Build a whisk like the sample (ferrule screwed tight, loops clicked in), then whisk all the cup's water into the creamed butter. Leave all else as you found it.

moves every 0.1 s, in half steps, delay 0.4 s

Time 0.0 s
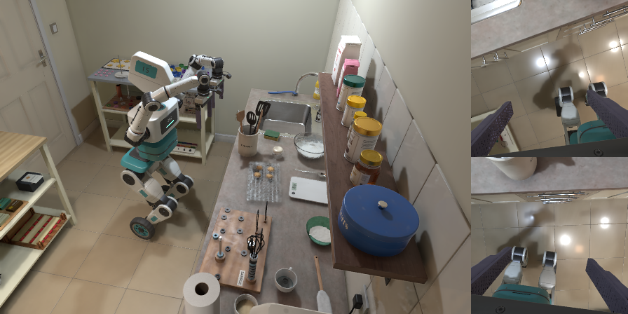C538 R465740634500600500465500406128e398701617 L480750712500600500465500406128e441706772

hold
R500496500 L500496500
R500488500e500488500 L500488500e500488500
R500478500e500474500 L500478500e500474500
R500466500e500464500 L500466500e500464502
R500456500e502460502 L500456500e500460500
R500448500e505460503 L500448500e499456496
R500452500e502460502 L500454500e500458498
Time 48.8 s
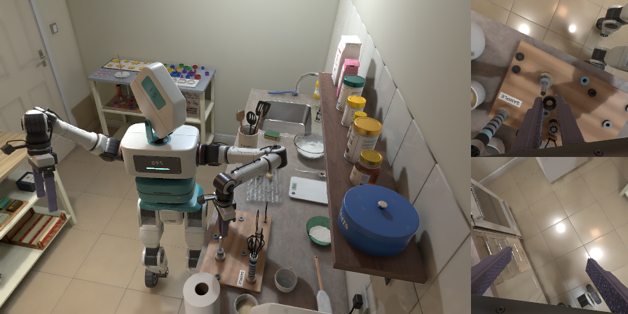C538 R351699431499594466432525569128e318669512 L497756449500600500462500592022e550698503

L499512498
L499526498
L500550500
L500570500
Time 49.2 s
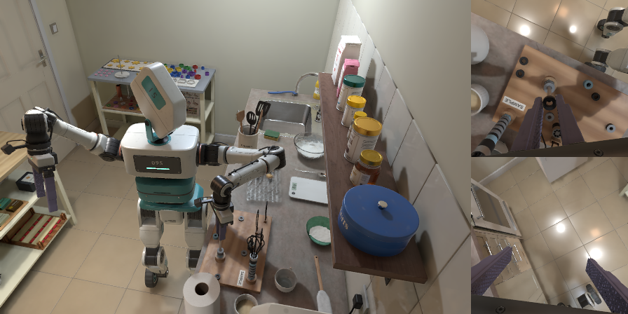C538 R351699431499594466431525569128e318669512 L496756447500600500462500592022e548697500

L500574500
L500564500e503516498
L500550500e502508499
L500534500
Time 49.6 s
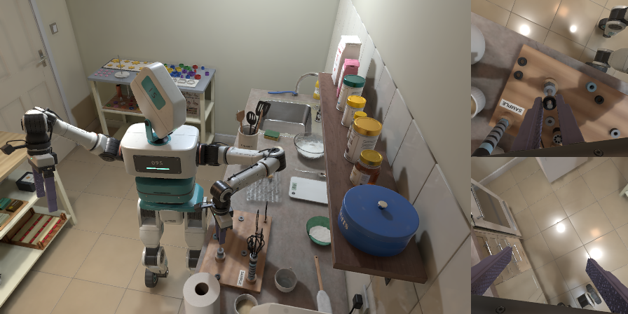C538 R351699431499594466432525569128e318669512 L496764447500600500462500592022e549699500

L500518500
hold
L500500500
hold
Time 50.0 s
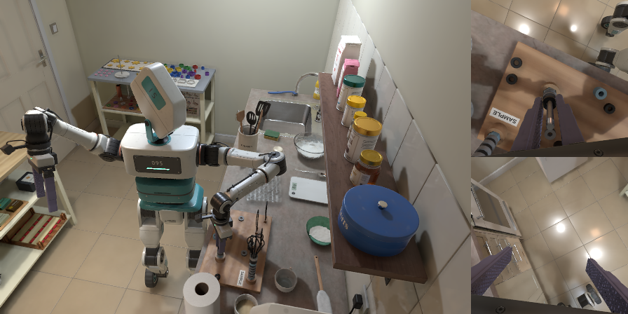C538 R351699430499594466432525569128e318669512 L496777447500600500462500592022e550703499

L500500500500500500518
hold
hold
hold
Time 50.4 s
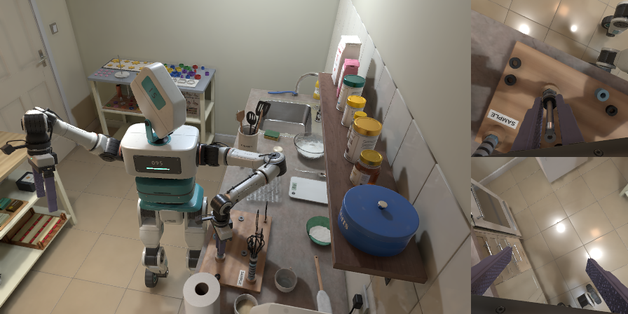C538 R351699430499594466432525569128e318669512 L496778447500600500462500592022e550704499

hold
hold
hold
hold
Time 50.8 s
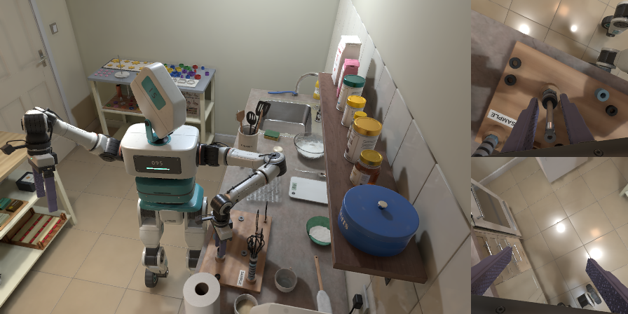C538 R351699430499594466432525569128e318669512 L496779447500600500462500592040e550704499

L535502514500514500500
L569506526500528500500
L586518528500534500500
L586532521499536498500
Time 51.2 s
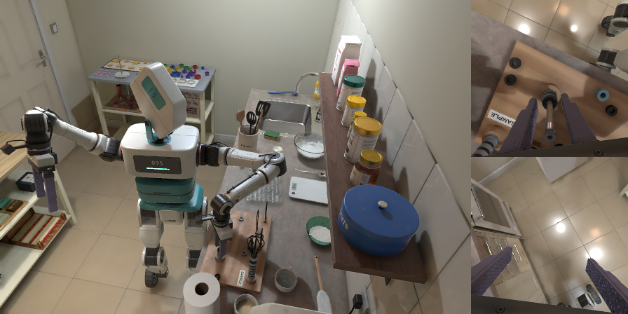C538 R351699430499594466432525569128e318669512 L496778447500600500462500592040e550704499

L572544516502534499500
L553548510502530499500
L531546504499520498500
L514538502499510498500
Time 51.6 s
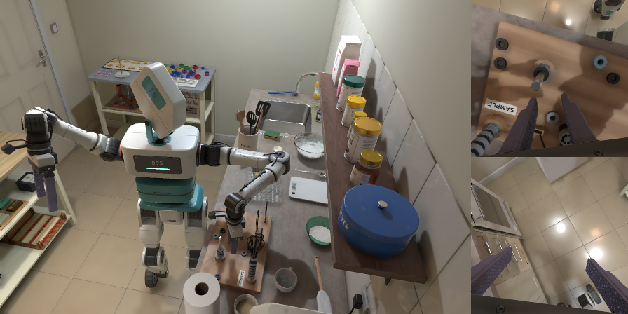C538 R351699431499594466431525569128e318669512 L510781451500600500481500598040e556710509

L504522502
hold
hold
hold
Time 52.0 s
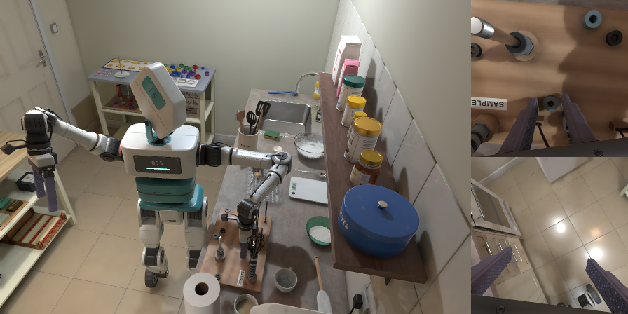C538 R351699430499594466432525569128e318669512 L520791453500600500500500600040e560717517

L499500498500500500482
hold
hold
hold
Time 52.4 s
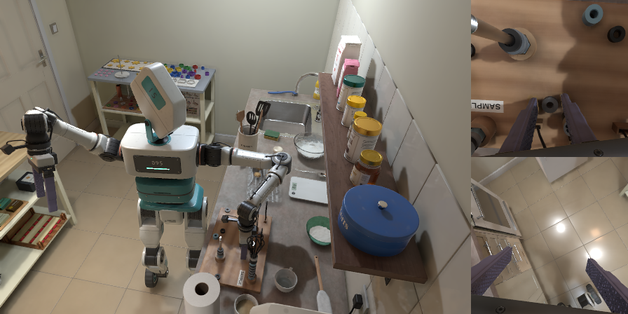C538 R351699430499594466432525569128e318669512 L521793453500600500501500600040e560718517

hold
hold
hold
hold
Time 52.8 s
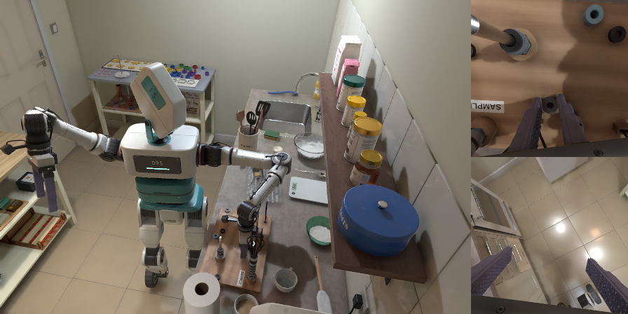C538 R351699430499594466432525569128e318669512 L520793453500600500501500600026e560718517

L494464499
L485428496e496474495
L470412493
L457410490
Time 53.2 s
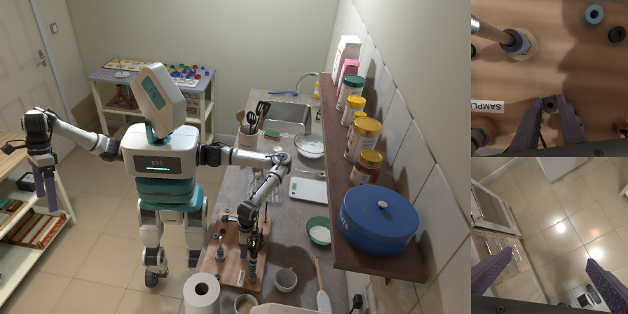C538 R351699430499594466432525569128e318669512 L520793453500600500501500600026e560718517

L450410487
L449410486
L448418487
L445430486
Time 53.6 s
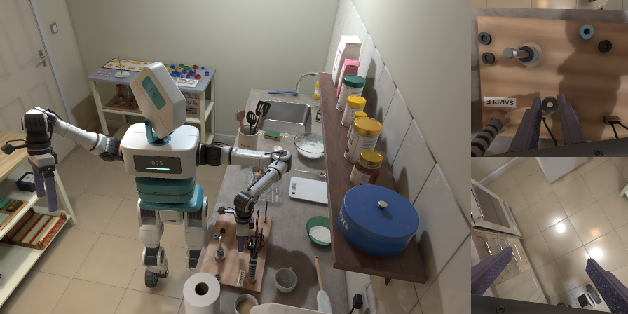C538 R351699431499594466432525569128e318669512 L516778452500600500501500600026e559713515

L442460486e468458464
L444488485
L467500490
L489502496
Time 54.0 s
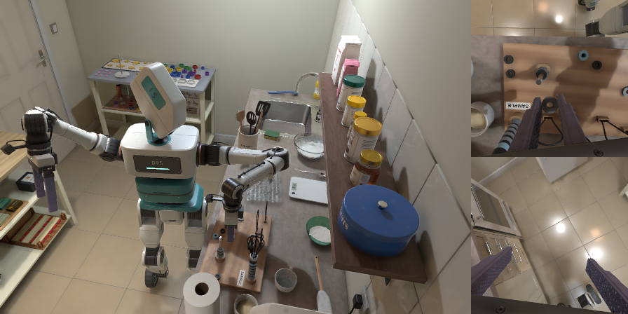C538 R351699431499594466432525569128e318669512 L504759449501600500501500600026e554704506

hold
hold
L498512501
L498526501
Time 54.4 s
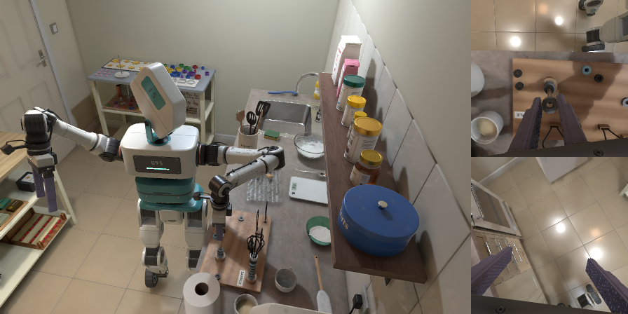C538 R351699430499594466432525569128e318669512 L495756447501600500501500600026e548697499

L500546500
L500564500
L500566500
L500558500e504514499
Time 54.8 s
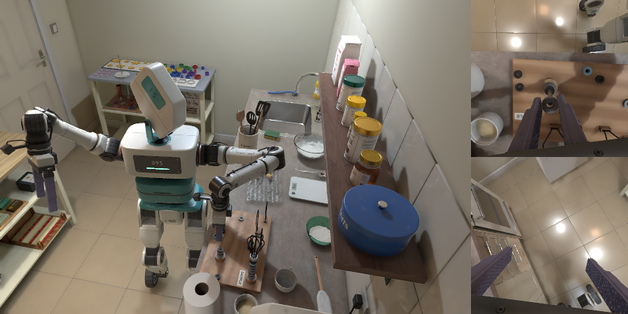C538 R351699430499594466432525569128e318669512 L495758447500600500501500600026e548697499

L500544500e502506499
L500532500
L500518500
hold
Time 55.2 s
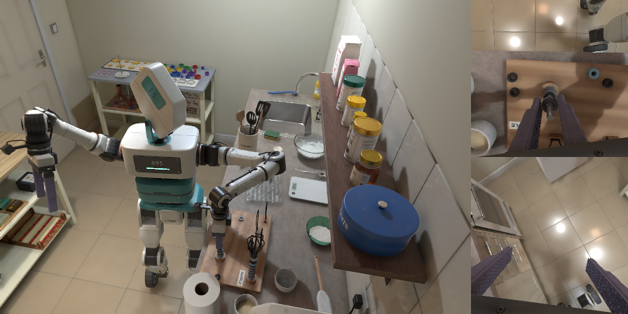C538 R351699430499594466432525569128e318669512 L495771447500600500501500600026e549702498

hold
L500500500500500500514
hold
hold
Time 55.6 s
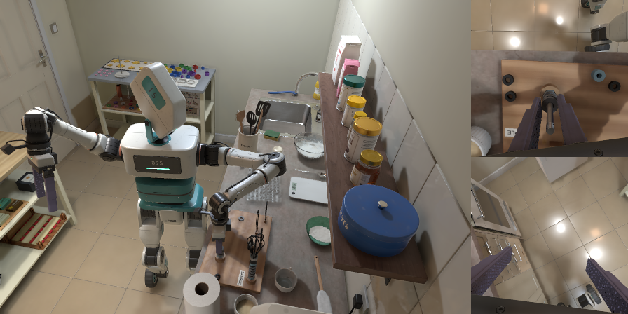C538 R351699430499594466432525569128e317669512 L495777447500600500501500600026e549703498

hold
hold
hold
hold
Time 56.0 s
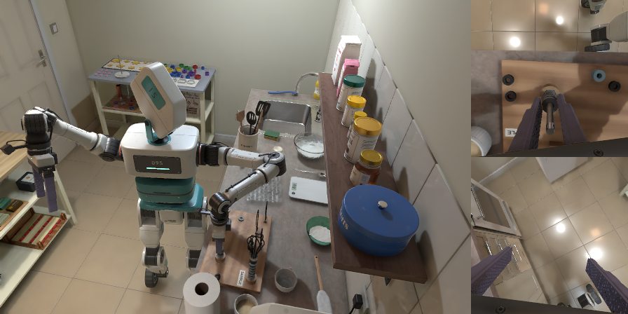C538 R351699430499594466432525569128e317669512 L495777447500600500501500600027e549703498

hold
L469500496498484504496
L445504486495466506500
L462514469496462508500
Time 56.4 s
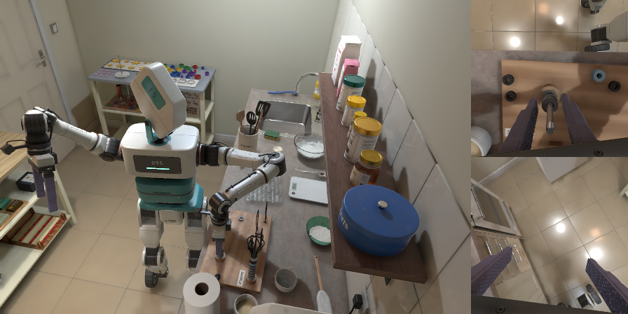C538 R351699430499594466432525569128e317669512 L495777447500600500501500600040e549703498

L494522449497462510500
L520528433496456511500
L531534424496452511500e497514490
L525542434497454512500e497516490
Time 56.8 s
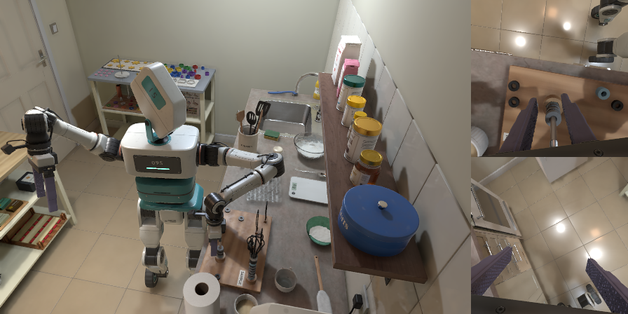C538 R351699431499594466432525569128e318669512 L488777445498600498485502599040e547702495

L516544451497462510500e497518490
L508542474496476505500e500518493
L503534490497490502500e500510497
L500520497
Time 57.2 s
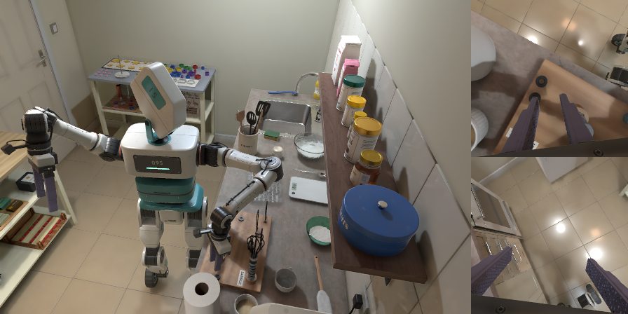C538 R351699430499594466431525569128e317669512 L492784430491599494453501588036e545705492

hold
L500500500500500500500
hold
L500500500500500500482
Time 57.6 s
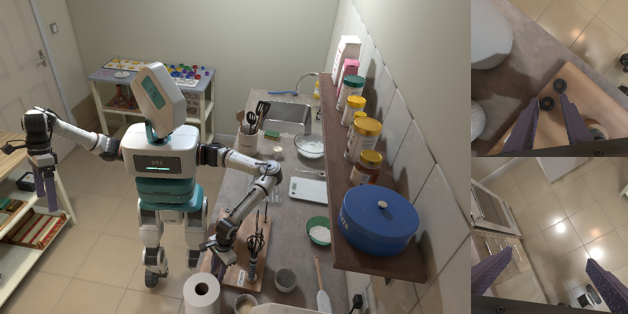C538 R351699430499594466432525569128e317669512 L493793425488599491440500580036e545708490

L502500499
L503500498
L503500498
hold
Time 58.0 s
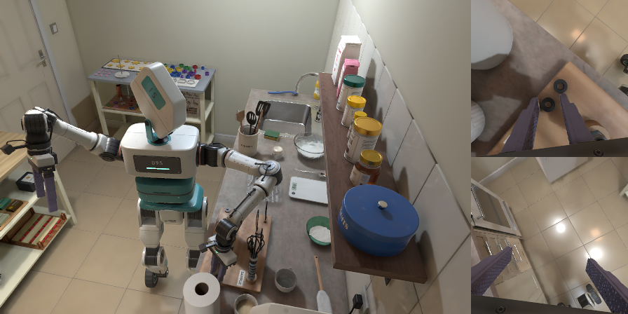C538 R351699430499594466432525569128e317669512 L493793425488599491440500580036e545709490

hold
hold
hold
hold
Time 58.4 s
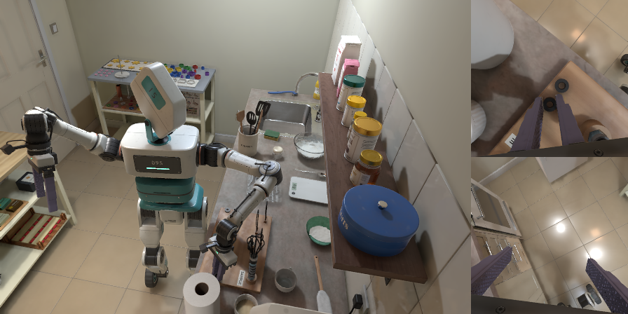C538 R351699430499594466432525569128e317669512 L493793424488599491440500580022e545709490

L501466504
L501430512
L501410524
L502408536e514472532
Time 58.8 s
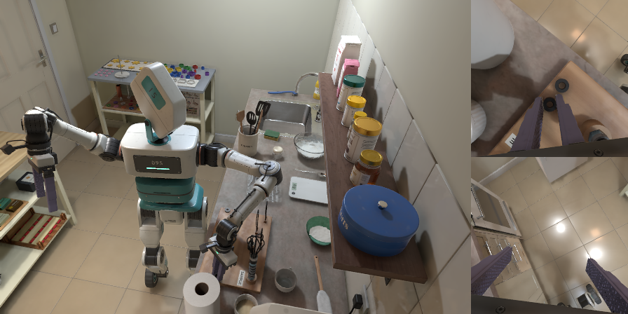C538 R351699430499594466432525569128e318669512 L493793424488599491440500580022e545709490

L503406540e512472533
L504410542e511476532
L504418545e510480530
L503432548
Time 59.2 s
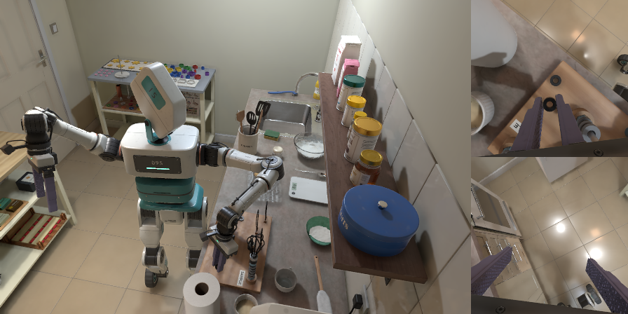C538 R351699430499594466432525569128e318669512 L494778428488599490439501580022e547706493

L504460552
L504488552
L502500533
L501502512
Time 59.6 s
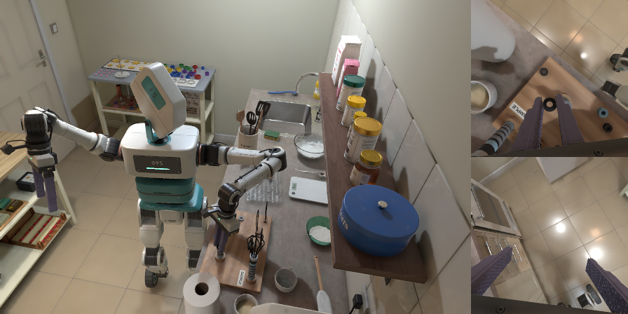C538 R351699430499594466432525569128e318669512 L495758438488599490440501580022e550700501

hold
hold
L500512500
L499526498
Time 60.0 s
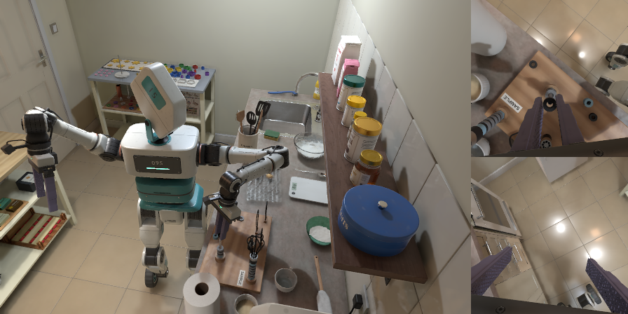C538 R351699431499594466431525569128e318669512 L495755446488599490440500580022e553702507

L499544498
L500556500
L500558500
L500552500
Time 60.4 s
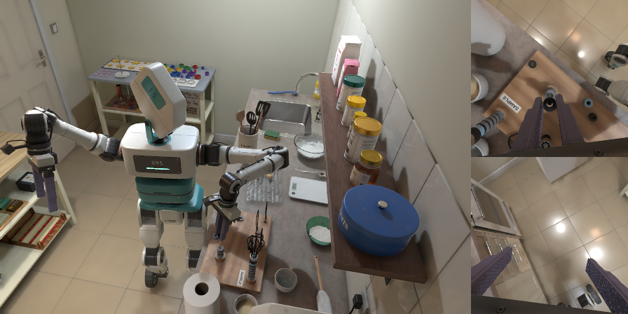C538 R351699431499594466432525569128e318669512 L495757446488599491440500580022e553702507

L498540501e503508500
L500528500e501500502
L500514500
L500504500
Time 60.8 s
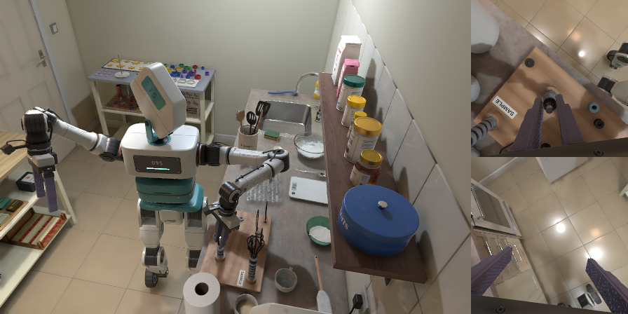C538 R351699430499594466432525569128e318669512 L495769446488599491440500580022e554706507

hold
hold
L500500500500500500518
hold
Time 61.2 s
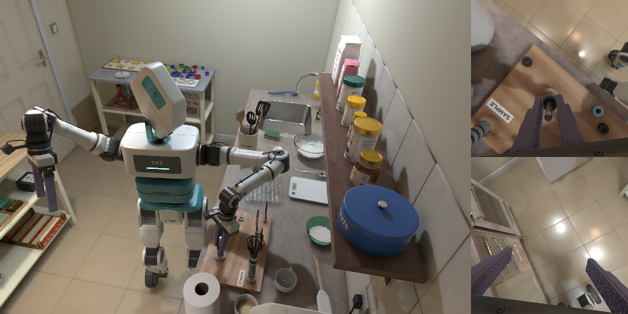C538 R351699430499594466432525569128e317669512 L495774446488599491440500580022e555707507

hold
hold
hold
hold
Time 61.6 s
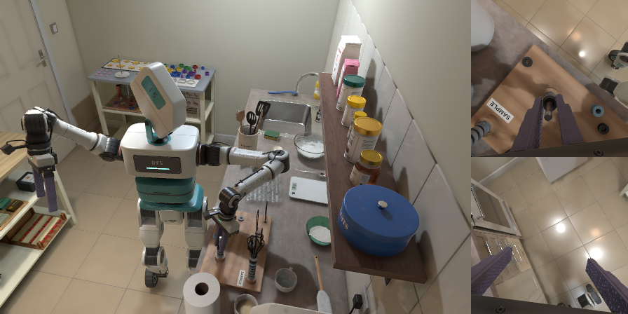C538 R351699430499594466432525569128e317669512 L495774446488599491440500580022e555707507

hold
hold
L525502524
L548504551500502500500
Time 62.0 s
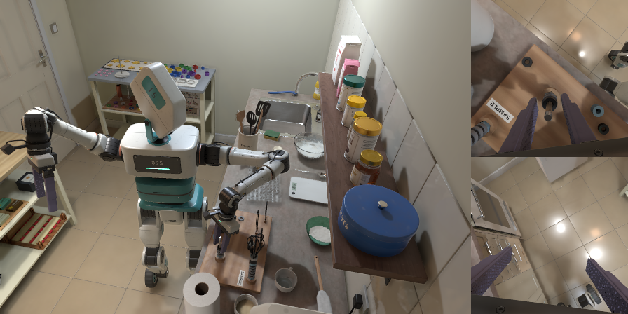C538 R351699430499594466432525569128e317669512 L495774446488599491440500580040e555707507

L552508573501514502500
L545514586502528503500
L536520595502544503500
L530522600504554505500
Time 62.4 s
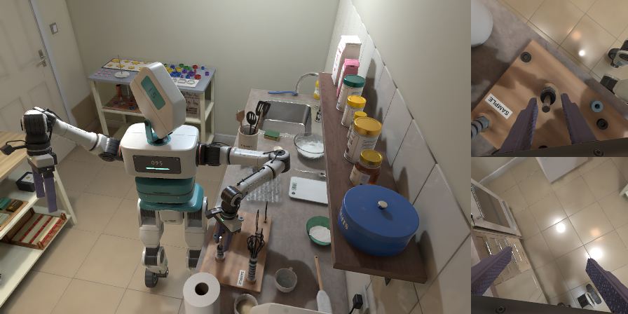C538 R351699430499594466432525569128e317669512 L499774450488599491440500580040e556709510

L528522601503558508500e498578594
L528522601502560509500
L527522600500560510500e479560598
L526524598500558510500e473532598
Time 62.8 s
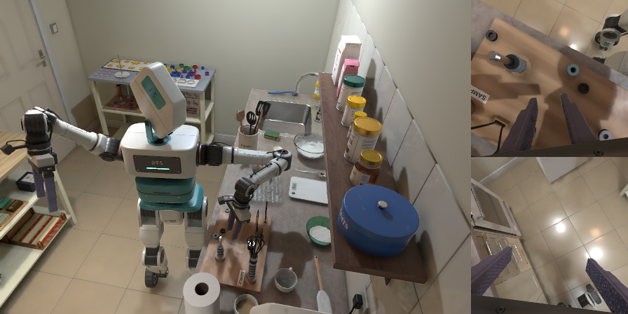C538 R351699430499594466432525569128e317669512 L508778469484599495462498592040e562723530

L522530583500552510500e474506589
L518538564499544508500e477490572
L512540539499528506500e485482546
L505534516500514503500
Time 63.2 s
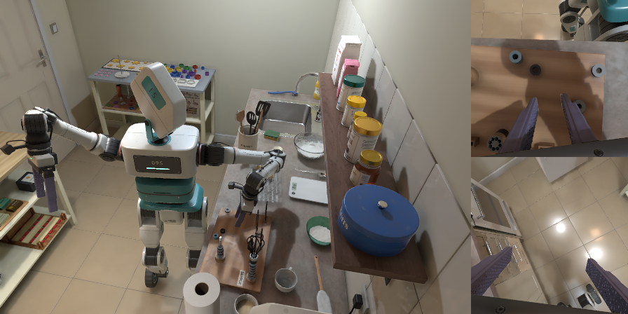C538 R351699430499594466432525569128e317669512 L514783491476597503505498600040e560739552

L502520503
hold
hold
hold
